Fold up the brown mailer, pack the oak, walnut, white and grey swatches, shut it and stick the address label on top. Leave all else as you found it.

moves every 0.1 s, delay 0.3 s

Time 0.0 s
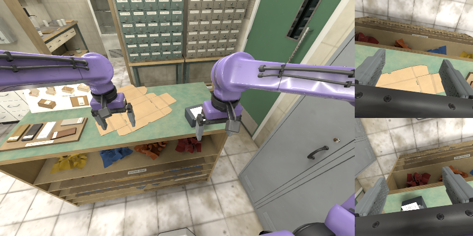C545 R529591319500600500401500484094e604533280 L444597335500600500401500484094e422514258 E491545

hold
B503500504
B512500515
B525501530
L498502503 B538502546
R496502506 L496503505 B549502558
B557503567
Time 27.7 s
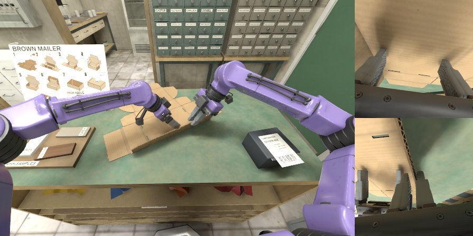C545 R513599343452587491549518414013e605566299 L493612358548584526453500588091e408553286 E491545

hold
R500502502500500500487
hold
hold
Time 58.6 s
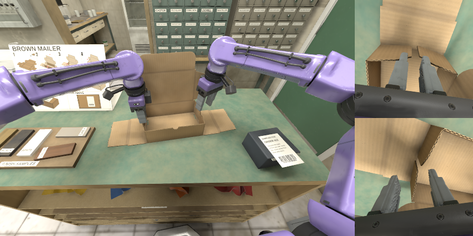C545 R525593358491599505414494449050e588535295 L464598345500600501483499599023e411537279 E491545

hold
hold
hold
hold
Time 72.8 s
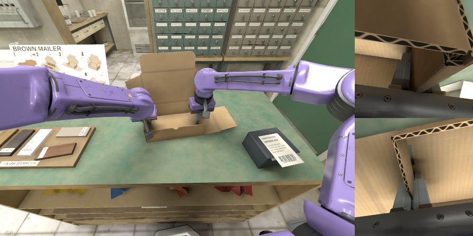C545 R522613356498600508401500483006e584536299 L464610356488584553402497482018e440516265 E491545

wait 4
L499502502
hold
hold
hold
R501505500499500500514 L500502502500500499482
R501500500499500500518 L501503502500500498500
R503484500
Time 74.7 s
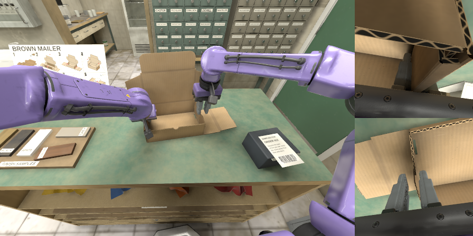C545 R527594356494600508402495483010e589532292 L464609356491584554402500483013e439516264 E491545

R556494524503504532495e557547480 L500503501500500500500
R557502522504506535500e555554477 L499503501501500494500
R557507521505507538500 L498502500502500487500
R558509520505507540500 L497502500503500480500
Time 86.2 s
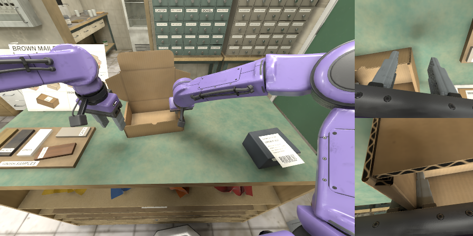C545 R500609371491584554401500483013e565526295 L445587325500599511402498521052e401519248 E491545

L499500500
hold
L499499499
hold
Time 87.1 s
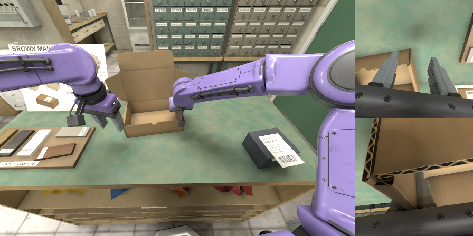C545 R499609371491584554401500483013e564526295 L444586324500599511402497521052e401518248 E491545

R500496500500500500521 L472493466496515501509e457524479
R500495500 L460489451494522501500e440539471
R499493498499500499503 L455488445493524501505e439549470
R502483494491500498500 L455488445493524501500e445554471
R505470489481500497503 L458489449493523502500e455553473
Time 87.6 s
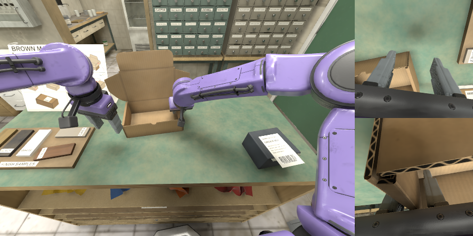C545 R499609370490584554401499483034e564526294 L439585318500600508404497529061e390524242 E491545

R508459483474500496500 L470492464495517502500e471538481
R509456477472497495505 L483496480
R516462467476491494500
R525470458481484494505e527497490
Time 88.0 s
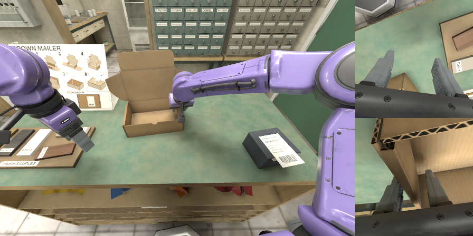C545 R501603369493589545401500484040e568527295 L426581301500600502416499554066e375541233 E491545

R535479448487478495500e543496483
R540482442490475495505e553498477
R543485439492473495500e555500473
R542486439492472495506e553504472
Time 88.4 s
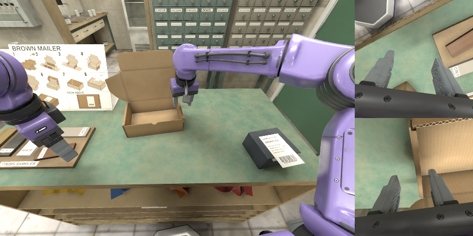C545 R506591358496598520404501473050e575526293 L423580298500600500419500558066e374543232 E491545

R543487439493472495500e551508470
R543487439492471495505e549511469
R543487438492472495500e548518472
R541488442493473495500e545526479
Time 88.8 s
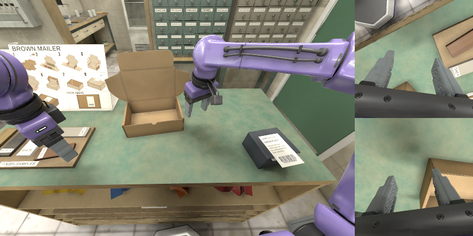C545 R519586339496599511416502446061e592527284 L423580298499600500419500558066e374542233 E491545

R530491458495480496500e532523488
hold
R506499492
hold
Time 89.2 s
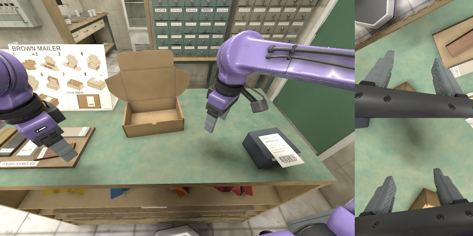C545 R533581320498600503436501423066e608534276 L423580298499600500419500558066e374542233 E491545

L499500500
R500500500499500500500
hold
hold
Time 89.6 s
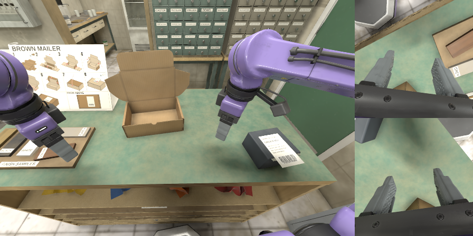C545 R535581316500600501441501419066e609535275 L423580298499600500419500558066e374542232 E491545

R500500500
hold
hold
R501499499 L501500499
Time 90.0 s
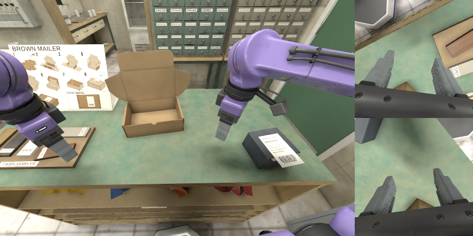C545 R535581316500600500442500419066e609535276 L423580298499600500419500558066e374542232 E491545

R501499499
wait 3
B500500499
B500500489
B500500472
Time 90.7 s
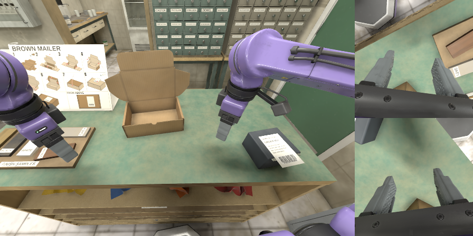C545 R536581316500600500441500419066e609535275 L423580298499600500419500558066e374542232 E491545

R501500499 L501499501 B500500452
R502500500500501500500 L502499501 B500500441
B500500440
R501500500 B500500449
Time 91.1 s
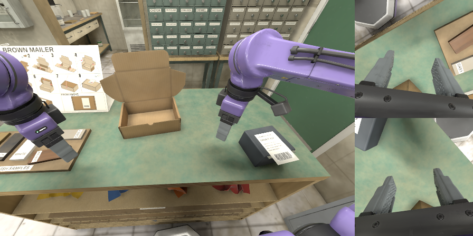C545 R536580316500600500441500419066e609535275 L423580298499600500419500558066e374542233 E491545

B500500467
hold
R498500500 L498500499
hold
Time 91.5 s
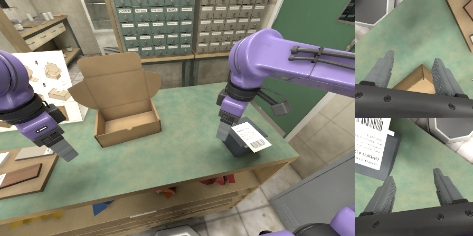C545 R536581316500600500441500419066e609535275 L423580298499600500419499558066e373542233 E491545

hold
hold
hold
E505499
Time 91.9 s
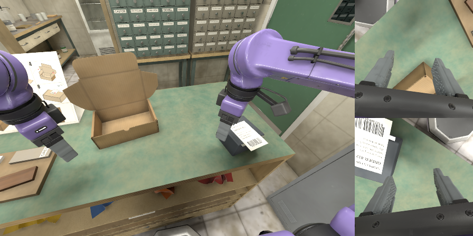C545 R536581316500600500441500419066e609535275 L423580298499600500419500558066e374542232 E491545

E526495
E558488
E593481
E620476
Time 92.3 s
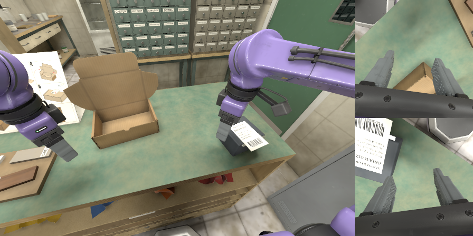C545 R537581315500600500439500421066e610535273 L424580299499600500420500560066e374542235 E492545

E630474
E621476
E594481
E558489
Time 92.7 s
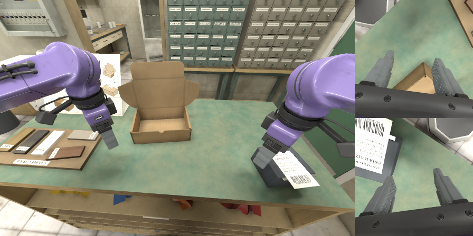C540 R569582291500600500412500452066e618537224 L459582322499600500450500587066e387544284 E516540

hold
hold
hold
hold
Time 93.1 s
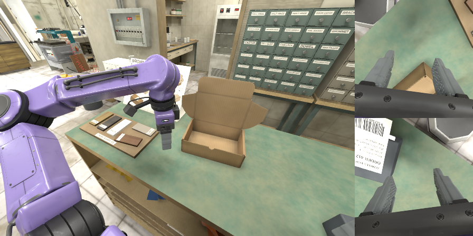C536 R585584266500600500402500482066e611538186 L491583329499600500480500598066e410546316 E534536

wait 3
Le501509507
Le502517512
Le504523516
Le505523516
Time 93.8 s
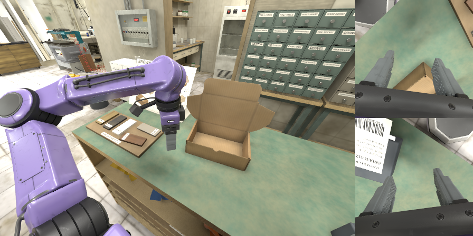C536 R586584265500600500401500483066e610538185 L492583330499600500481499598066e411546317 E535536

Le505522515
Le506521514
Le505520512
Le507518511
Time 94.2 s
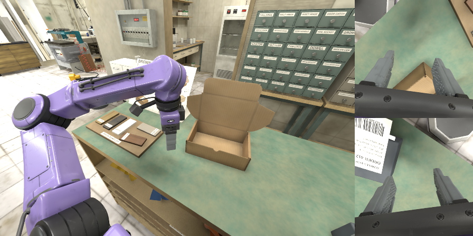C536 R586584265500600500401500483066e610538185 L492583330499600500481500598066e413553322 E535536

L494501504500502500500e501520508
L475505516500507500500e485525498
L455509528500513500500e469530487
L440512537500517500500
